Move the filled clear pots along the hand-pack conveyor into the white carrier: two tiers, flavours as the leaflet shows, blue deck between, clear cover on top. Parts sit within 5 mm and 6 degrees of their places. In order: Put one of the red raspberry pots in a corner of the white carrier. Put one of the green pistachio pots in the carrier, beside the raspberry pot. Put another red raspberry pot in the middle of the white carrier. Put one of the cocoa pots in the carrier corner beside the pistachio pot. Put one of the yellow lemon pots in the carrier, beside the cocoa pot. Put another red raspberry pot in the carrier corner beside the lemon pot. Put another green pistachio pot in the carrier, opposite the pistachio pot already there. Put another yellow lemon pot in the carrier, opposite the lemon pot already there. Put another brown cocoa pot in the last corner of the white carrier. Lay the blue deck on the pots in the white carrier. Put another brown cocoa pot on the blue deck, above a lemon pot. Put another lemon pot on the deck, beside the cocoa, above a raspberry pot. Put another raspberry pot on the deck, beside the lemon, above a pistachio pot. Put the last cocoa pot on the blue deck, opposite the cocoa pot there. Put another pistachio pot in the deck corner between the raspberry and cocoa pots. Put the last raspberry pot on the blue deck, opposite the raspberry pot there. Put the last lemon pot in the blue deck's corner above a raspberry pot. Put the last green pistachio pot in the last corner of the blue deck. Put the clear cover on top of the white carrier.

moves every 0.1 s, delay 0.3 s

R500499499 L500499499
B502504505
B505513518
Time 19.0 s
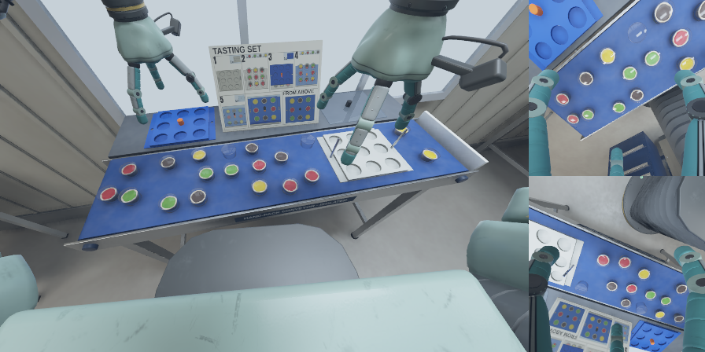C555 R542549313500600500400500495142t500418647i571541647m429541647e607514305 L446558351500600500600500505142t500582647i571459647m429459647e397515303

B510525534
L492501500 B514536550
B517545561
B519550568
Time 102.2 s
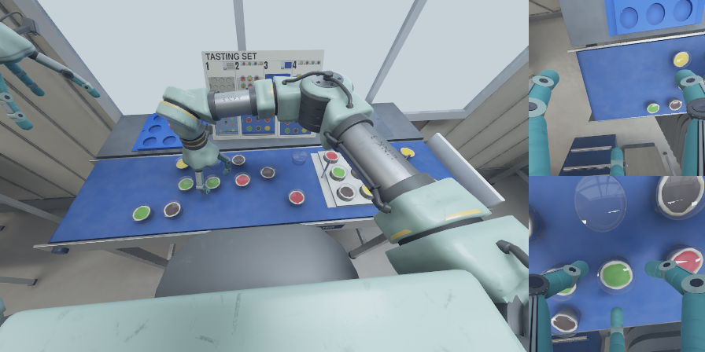C555 R461613331500600500581500441071t500457647i538522647m462522646e531548328 L379558350500600500590500544142t500582647i571459647m429459647e375516281

R501511499t500511497i486492496m514492496
R501505499t500502500i498499500m502499500
Rt500512497i487492496m514492496
Rt500518493i478487490m522487490
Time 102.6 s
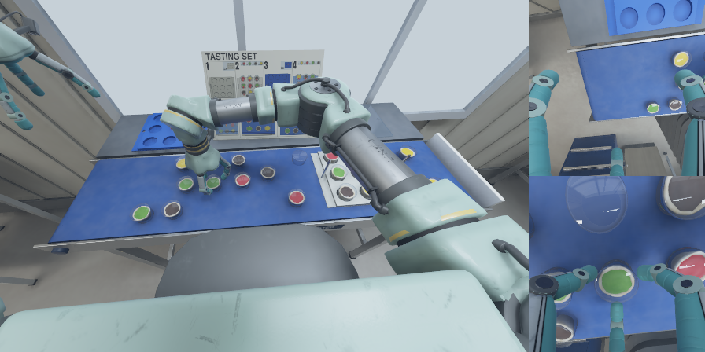C555 R461618331500600500581500441050t500467646i528516646m471517646e531551328 L379558350500600500590500544142t500582647i571459647m429459647e375517281

Rt500521492i475485488m525485488
R501499499t500518494i478487490m522487490
R501494499t500516495i480489492m520488492
R502487499t500515495i481489492m519489492
R506475500t500514495i482490493m518490493
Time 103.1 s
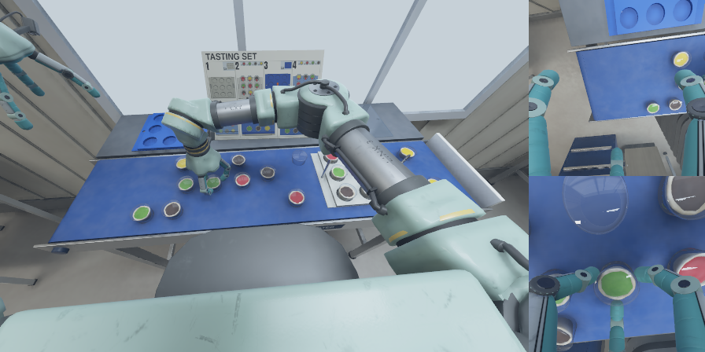C555 R461618331500600500581500441048t500468646i528516646m472516645e531552328 L379558350500600500590500544142t500582647i571459647m429459647e375517281

R513465503i483490493m517490493e511482503
R530462508500502500500t500513496m517490494
R546464514500504500500m516491494
R561471518500507500500
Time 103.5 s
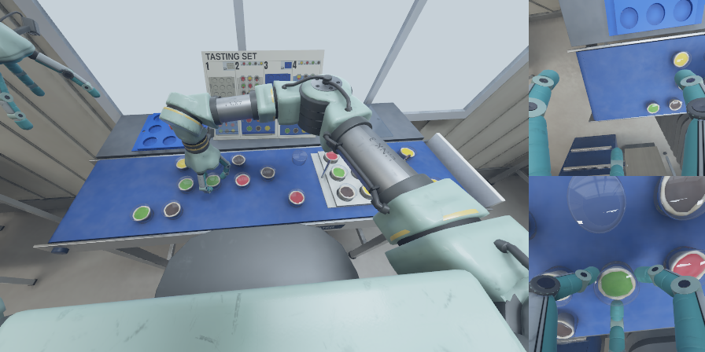C555 R462612331500600500581500441048t500468646i528516646m472516645e533548328 L379558350500600500590500544142t500582647i571459647m429459647e376517281

R569478520500510500500
R572485521500512500500i484491494
R573489521500513500500
R574492521500514499500
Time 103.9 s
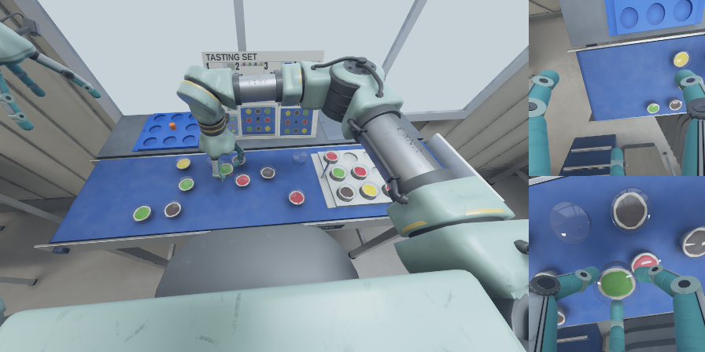C555 R478603336500600500577501436048t500468646i528516646m472516646e549542330 L380558350500600500590500544142t500582647i571459647m429459647e375517281

R575493521500514499500
R575494522499514499500
R575495522500514500500
R575495521500514500500
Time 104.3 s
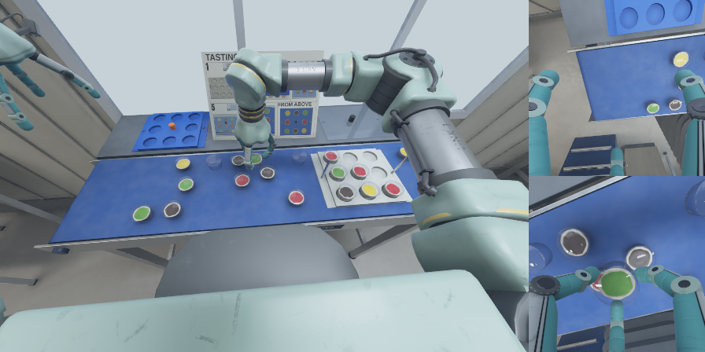C555 R504600344500600501566501425048t500468646i528516646m472516646e570540329 L379558350500600500590500544142t500582647i571459647m429459647e375517281

R576495519500514500500e557501479
R576495516500514500500e555501476
R577495513500514500500e554502473
R577495509500514500500
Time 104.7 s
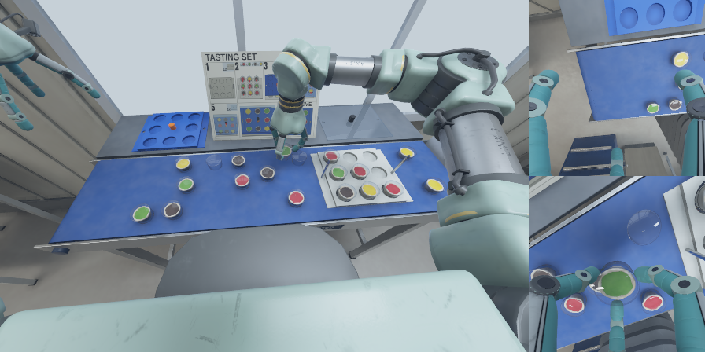C555 R528599350500600500553500415048t500468646i528516646m472516646e590539323 L379558350500600500590500544142t500582647i571459647m429459647e375517281

R578494505500514499500
R578495500500514499500
R578495495500514499500
R577495489500514500500
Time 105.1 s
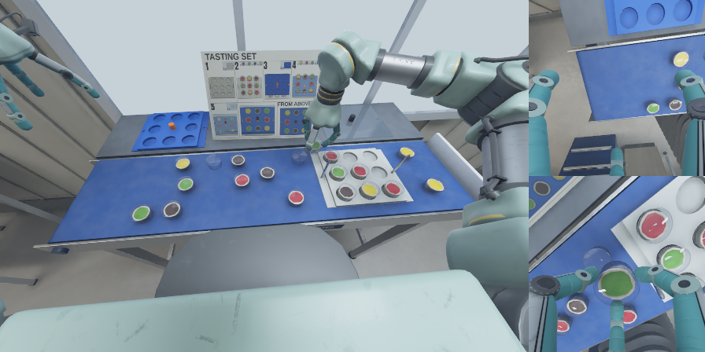C555 R549597353499600500541500409048t500468646i528516646m472516646e607539313 L379558350500600500590500544142t500582647i571459647m429459647e375517281

R576495485500514500500
R575498481500514500500
R574503478500513500500
R570514478500511499500
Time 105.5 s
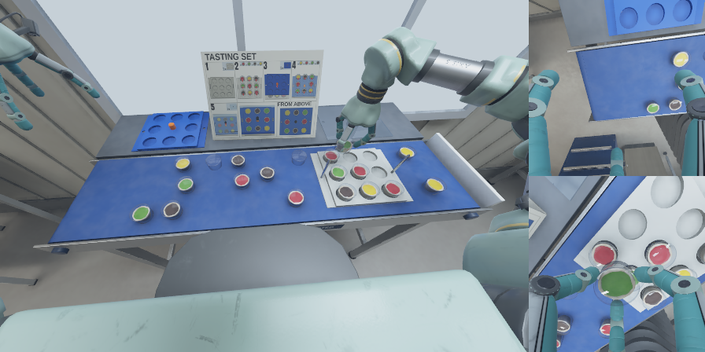C555 R576596350500600500525500403048t500468646i528516646m472516646e622539299 L379558350500600500590500544142t500582647i571459647m429459647e375517281

R564524479500509499500
R549535484500506499500
R533540489500504500500
R517535494500502500500
